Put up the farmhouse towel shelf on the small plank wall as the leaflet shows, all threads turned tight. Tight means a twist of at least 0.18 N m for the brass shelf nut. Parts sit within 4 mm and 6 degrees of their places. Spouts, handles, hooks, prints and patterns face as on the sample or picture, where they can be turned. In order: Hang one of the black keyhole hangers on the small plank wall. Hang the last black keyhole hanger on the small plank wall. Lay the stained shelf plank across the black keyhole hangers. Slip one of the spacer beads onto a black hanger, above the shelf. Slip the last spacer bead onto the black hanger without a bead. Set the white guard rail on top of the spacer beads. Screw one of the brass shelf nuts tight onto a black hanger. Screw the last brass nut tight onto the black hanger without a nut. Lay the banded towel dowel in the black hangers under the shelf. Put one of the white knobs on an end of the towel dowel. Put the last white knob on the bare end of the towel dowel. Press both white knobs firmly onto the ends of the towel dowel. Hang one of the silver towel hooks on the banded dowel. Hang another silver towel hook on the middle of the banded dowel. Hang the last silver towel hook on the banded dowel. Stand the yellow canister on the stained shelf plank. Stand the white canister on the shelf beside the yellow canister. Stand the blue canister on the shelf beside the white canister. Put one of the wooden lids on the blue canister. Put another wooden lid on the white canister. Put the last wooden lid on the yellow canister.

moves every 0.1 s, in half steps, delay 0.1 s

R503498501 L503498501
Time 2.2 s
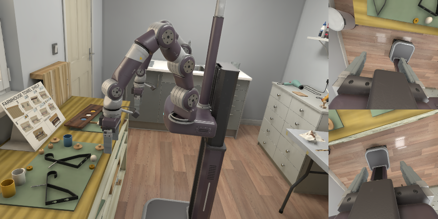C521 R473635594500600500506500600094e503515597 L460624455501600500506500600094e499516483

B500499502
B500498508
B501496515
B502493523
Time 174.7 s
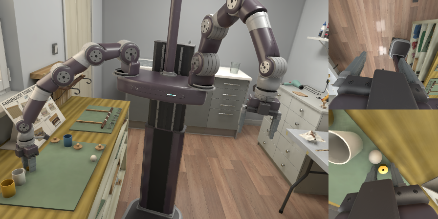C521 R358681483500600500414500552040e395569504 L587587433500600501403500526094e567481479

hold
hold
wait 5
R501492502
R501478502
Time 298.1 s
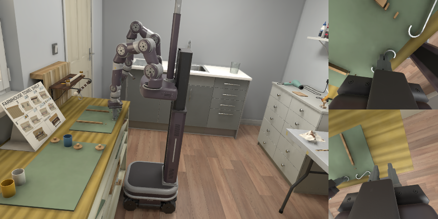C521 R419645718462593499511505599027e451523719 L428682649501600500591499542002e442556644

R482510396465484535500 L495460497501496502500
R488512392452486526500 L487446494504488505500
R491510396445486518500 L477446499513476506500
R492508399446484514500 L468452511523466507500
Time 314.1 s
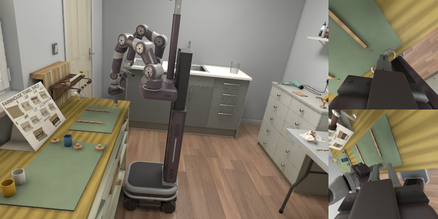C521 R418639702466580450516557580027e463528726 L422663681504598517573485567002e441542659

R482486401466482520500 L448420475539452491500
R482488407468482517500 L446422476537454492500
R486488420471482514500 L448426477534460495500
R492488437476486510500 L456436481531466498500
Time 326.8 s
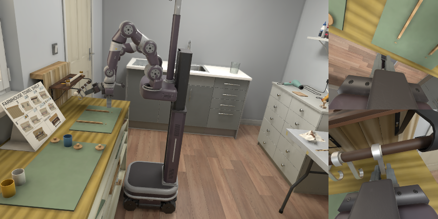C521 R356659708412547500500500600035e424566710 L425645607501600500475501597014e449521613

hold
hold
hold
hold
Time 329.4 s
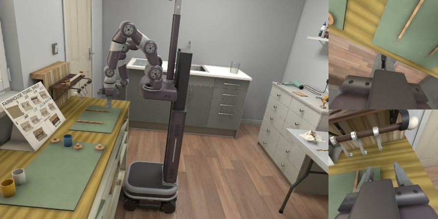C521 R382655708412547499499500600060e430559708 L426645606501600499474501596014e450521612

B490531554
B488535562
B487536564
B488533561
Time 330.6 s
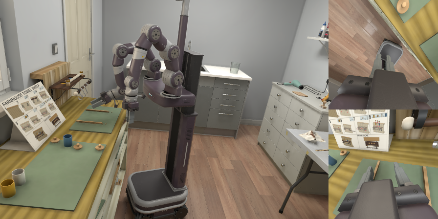C521 R389655632418547467463501593060e434559648 L467644553501600499440501580014e488521567

B509533564
B509532562
B508528556
B506522545
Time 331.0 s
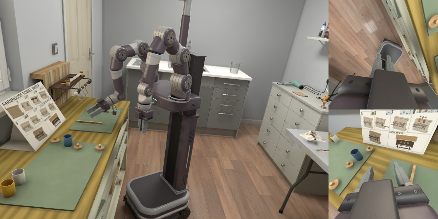C521 R396655592426547452446500584060e437559618 L488645529501600501426500567014e505521548

B504515529
B502507514
B504504512
B510508524
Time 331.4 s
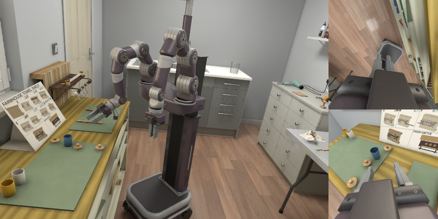C521 R403655573431547445438499578060e441559603 L501645519501600501420500560014e515521540

B517515541
B521521554
B524525562
B524525563
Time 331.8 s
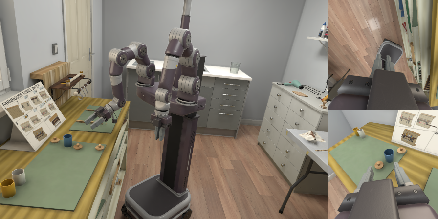C521 R407655552438547437429500571060e442559585 L511644510501600500414501550014e523521531

B522523559
B518518548
B513512534
B506506517
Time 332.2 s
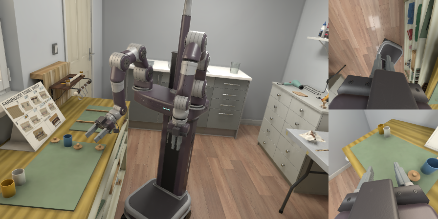C521 R421655518449547428418500557060e449559557 L530645494501600501406500534014e539521518

B505501510
B512499520
B523499537
B532499552
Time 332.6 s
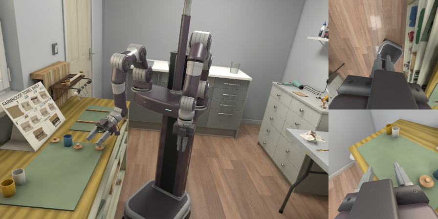C521 R425654510453546425415500553060e450559549 L535644492501600500404500529014e542521515

B537500561
B539500564
B537500561
B532500553
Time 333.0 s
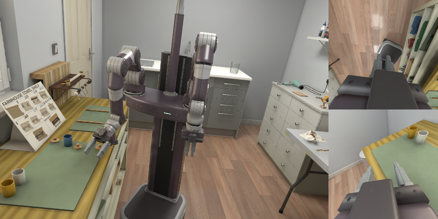C521 R433655479467547418407500537060e452559524 L545645481501600501401501512014e548521507

B524500541
B514500524
hold
hold
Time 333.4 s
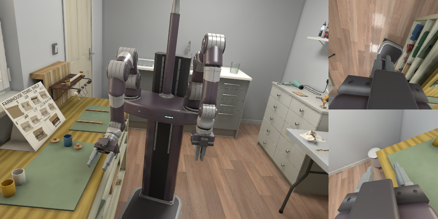C521 R443655459478547415403500525060e456559506 L554645476500600501400500499014e553521501

hold
hold
hold
hold
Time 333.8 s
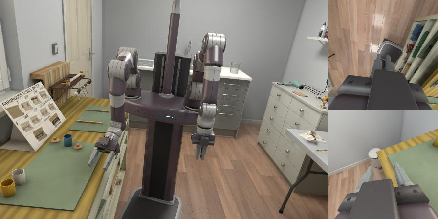C521 R443655460478547414403500525060e456559506 L554644477500600501400500499014e553521501

hold
hold
hold
hold
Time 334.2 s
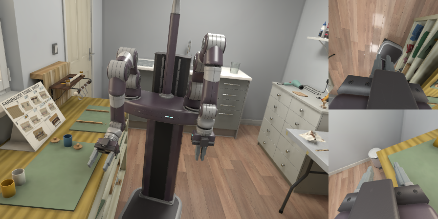C521 R443655460478547414403500525060e456559506 L554645476501600501400501499014e553521501

hold
Re501500510 Le499500498
Re502500518 Le499500496
R496498501
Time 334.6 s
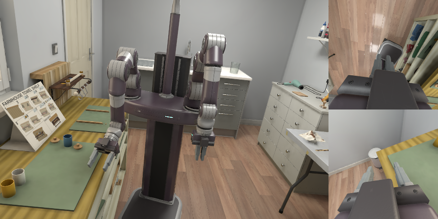C521 R443655460478547414403500525060e456559507 L554645476501600501400501499014e553521501

R485500499504502501500
R465502497509506501500
R440504490515512499500
R418506487519514500500
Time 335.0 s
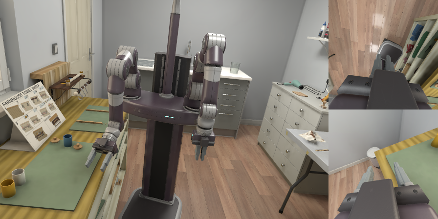C521 R440655459476550416404498527060e453558509 L554645476500600501400500499014e553521501

R398508485525516500500
R387510483529516499500
R384508481528514497500
R386508481527514493500
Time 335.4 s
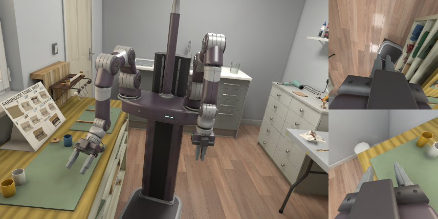C521 R418658455468563430407493536060e442554510 L554644476500600501400500499014e553521501

R388508480527510491500
R390508480526508489500
R390508480526506489500
R393506483522506491500e451542504 Le499500496
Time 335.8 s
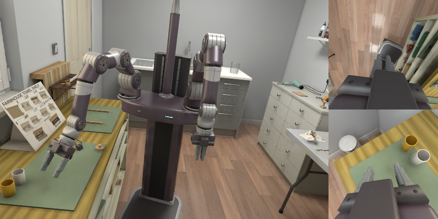C521 R394660450468578446410491542060e428554510 L554644476500600501400500499014e553521501

R409504486514502491500e460552513 Le498500494
R422502488506500492500e461552511 Le498500494
R429500488501500491500
R425502485497500492500
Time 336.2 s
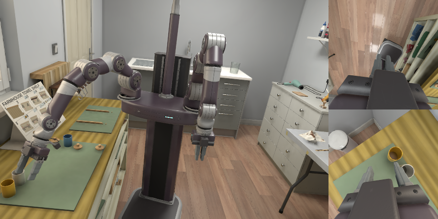C521 R373661446473586457410493542060e419565512 L554644476501600501400501499014e553521500

R431502483496498493500
R451500487494498494500
R472498492
R489498497
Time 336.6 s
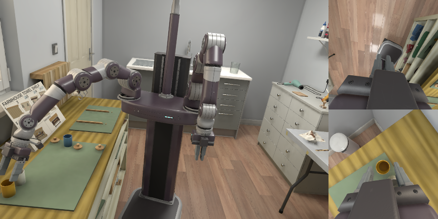C521 R359662442479587455409500541060e410576513 L553644476501600501400501499014e553521500

hold
hold
hold
hold
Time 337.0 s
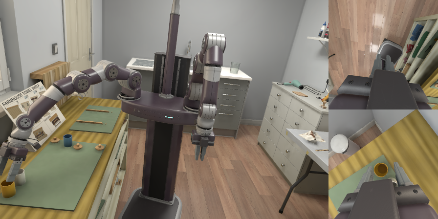C521 R357662442479586454409500541060e409578513 L554644476501600501400501499014e553521500

hold
R504496501
hold
hold
hold
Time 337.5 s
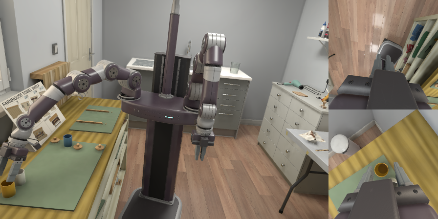C521 R357662441479586454409500541060e410578513 L554644476501600501400501499014e553521500

R510516499500498500500 Le500496487
R515532495500496500500
R511536496
R506534500
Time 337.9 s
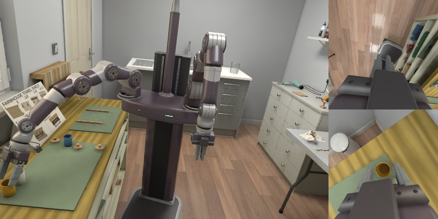C521 R359667440480586454408500540060e410580512 L554645476501600501400501499014e553520499

R503522501
R501514502
R501508502
hold
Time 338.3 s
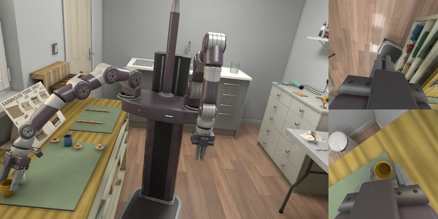C521 R359672440480586454408500540060e410586512 L553644476501600501400501499014e553520499

R503500501
hold
hold
hold
R501496504500500500497
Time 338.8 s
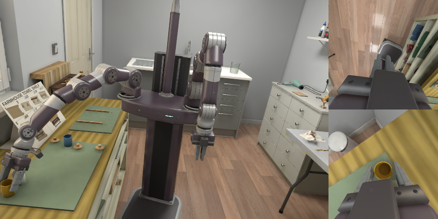C521 R359673440480586454408500540060e410587512 L554644476501600501400501499014e553520499

hold
R503498501500500500497
hold
R501498502500500500497
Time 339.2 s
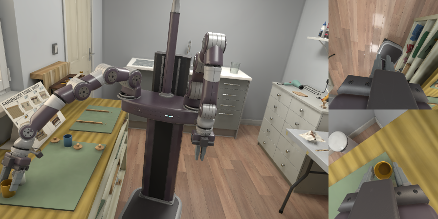C521 R359673440480586454408500540055e410586512 L554644476501600501400501499014e553520499

hold
R501496502500500500497
R503496501
R503498501500500500497
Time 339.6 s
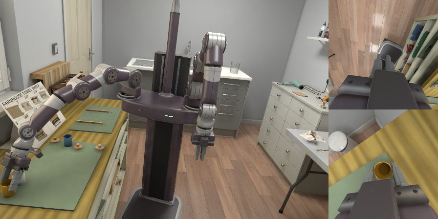C521 R359673440480586454408500540049e410587512 L553644476501600501400501499014e553520499

hold
R501496502500500500497
hold
R503498501498500501497
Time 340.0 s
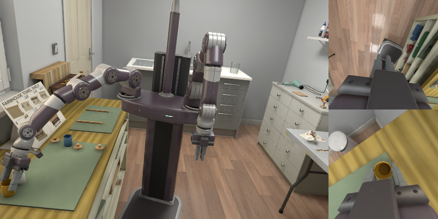C521 R359673440480587454408500540046e410587511 L553644476501600501400501499014e553520499

R503498503
hold
hold
R501490502
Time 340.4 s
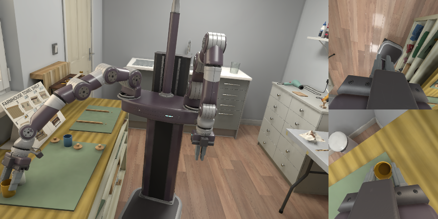C521 R359673440480586453408500540045e410586512 L554644476501600501400501499014e553520499

R501478502
R509458501
R523434501500498500500
R542422505502496499500
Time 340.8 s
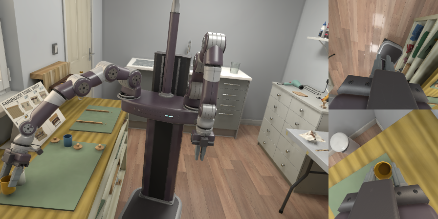C521 R360666440480586453408500539045e410582512 L553644476501600501400501499014e553520499

R559420512502496499500
R556426530
R539440554500504500500
R514454580501512497500
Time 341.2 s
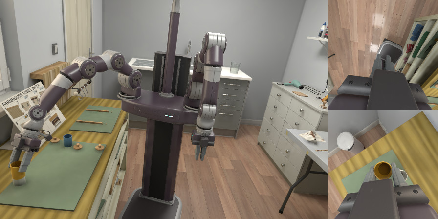C521 R371650445480586453408500538045e416561514 L554645476501600501400501499014e553520499

R492464604501518497500
R480472616501522497500
R476476619502524499500
R475476622502526499500
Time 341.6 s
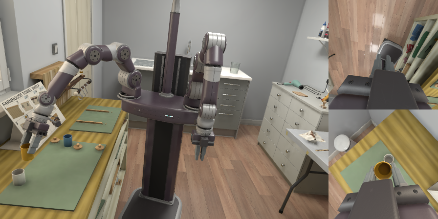C521 R368643467475586456414501551045e419548526 L553644476501600501400501499014e553520499

R476476624502526499500
R476476624502528499500
R476476624502530499500
R476476624502532499500
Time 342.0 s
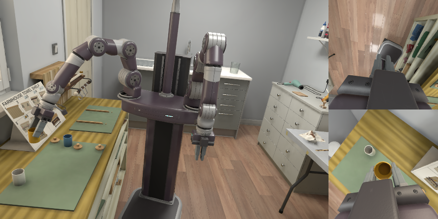C521 R363638493466586462426501567045e422540541 L554644476501600501400501499014e553520499

R476476626502532499500
R476476624502534499500
R476476624502534499500
R476478626502534499500
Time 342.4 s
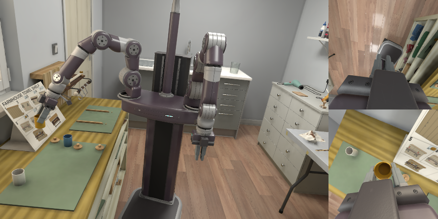C521 R357632519459586471444501583045e425534553 L554644476501600501400501499014e553520499

R476476626502536499500
R476476626502536499500
R476476626502536499500
R476476626503536501500
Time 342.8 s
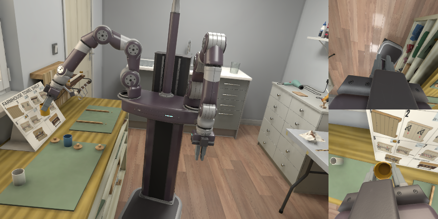C521 R351627546453587483467501594045e426528562 L554644476501600501400501499014e553520499

R478476625503536501500
R478476625502536499500
R478476625502534499500
R478478625502534499500e474480542 Le501500502
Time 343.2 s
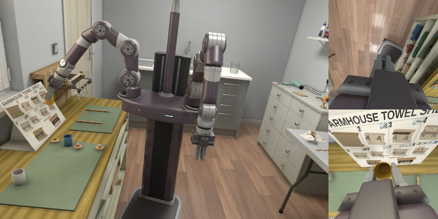C521 R346622572451587495493501600045e423523571 L554644476500600501400501499014e553520499

R478476625502534499500e475484544 Le501500504
R478476625503532501500
R481476626503530501500
R481474626503530501500
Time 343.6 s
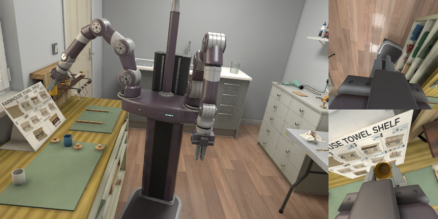C521 R340617599451587508516501599045e419521580 L553644476501600501400501499014e553521499

R483474628502530499500
R484474630504528499500
R481474628504528501500
R481474626504526501500
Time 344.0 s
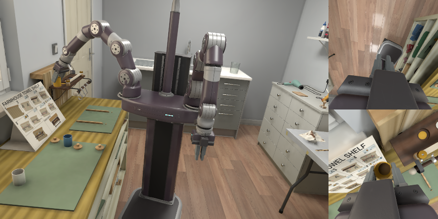C521 R336611626454587518536499593045e415523590 L553644476501600501400501499014e553521499

R482472624503524501500
R481472620501522502500
R478474617501520502500
R479476608501518502500
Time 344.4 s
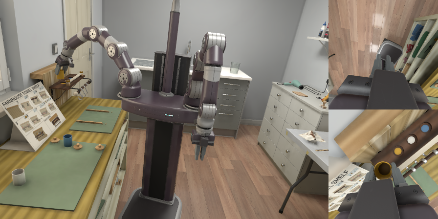C521 R331606652458587526552500586045e410531601 L553644477501600501400501499014e553521499

R482478597501516502500
R487482576501512502500
R493486549
R498492526503504501500
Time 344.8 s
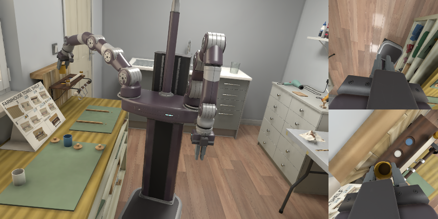C521 R327602671460587529560501580045e405545612 L553644477501600501400501499014e554521499

hold
R501496502
hold
hold
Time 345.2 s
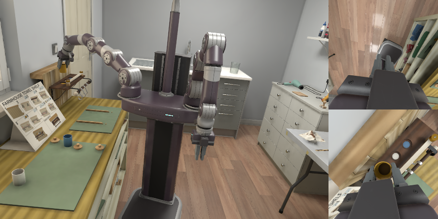C521 R326601673460587530561500579045e404549614 L554644477501600501400501499014e554521499

R501494497 L502494499
R501480497e501486497 L502482499e499482498
R502462499e500466500 L502466499e500464494
R504454499e500454500 L502458499e498456494
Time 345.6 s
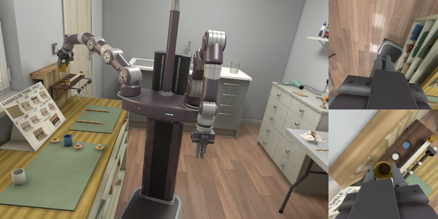C521 R326598673460587530561500579045e404548614 L553641477501600501400501499014e554519499

R503456497e500456500 L502458499e499456498
R501462497e500464500 L501464497e500464500
R502478499e500480500 L501478497e501480502
R502492499 Le501496502
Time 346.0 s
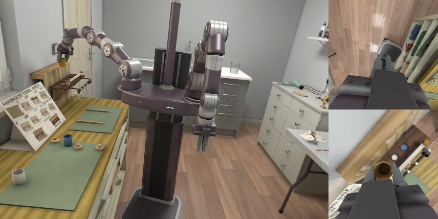C521 R326590673460587530561500579045e404538614 L553633477501600501400501499014e554510499

L502500499
hold
hold
R504500499
R503514497
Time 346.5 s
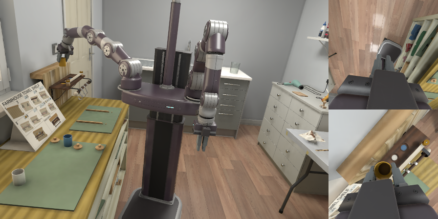C521 R326590673460587530561500579045e404538614 L553633477501600501400501499014e554509499

R501532497
R501558496
R501580496501500502500
R503582497
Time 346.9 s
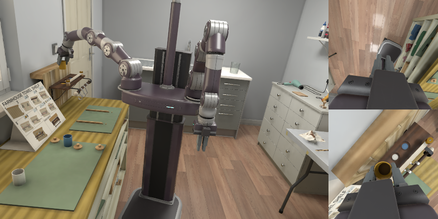C521 R326598673460587530561500579045e403539614 L554633477501600501400501499014e554509499

R503572497
R503556497
R502542499
R502528499
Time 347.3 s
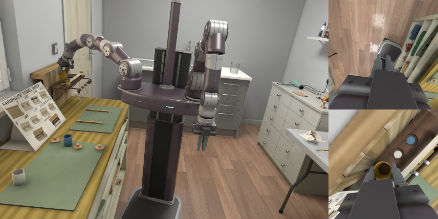C521 R326614673460586531561500579045e402545615 L553633477501600501400501499014e554509499

R502516499
hold
R503500497
hold
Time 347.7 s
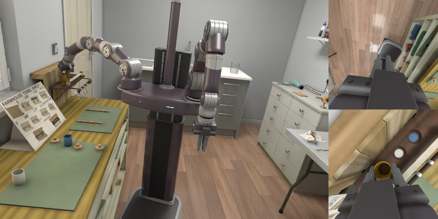C521 R326619673460586531561500579045e401547615 L553633477501600501400501499014e554509499

hold
R502496499
hold
R502498499
hold
R502500499
R502504499
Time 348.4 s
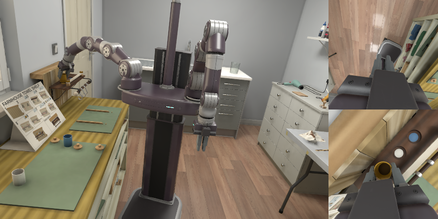C521 R326619673460586531561500579045e401547615 L553633477501600501400501499014e554509499

R502506499501500502500
R502506499
R502506499
R502506499
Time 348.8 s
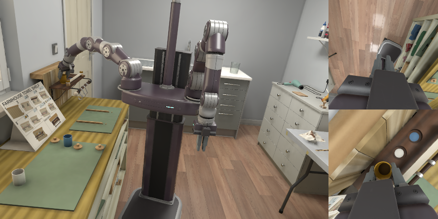C521 R326621673459586531561501579045e401548615 L553633477501600501400501499014e554509499

R501506497
R501504497
R502502499
R502500499
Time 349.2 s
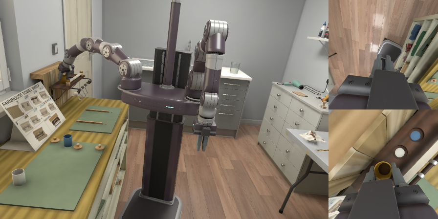C521 R326623673459586531561500579045e401549615 L553633477501600501400501499014e554509499

hold
hold
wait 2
R501500496
hold
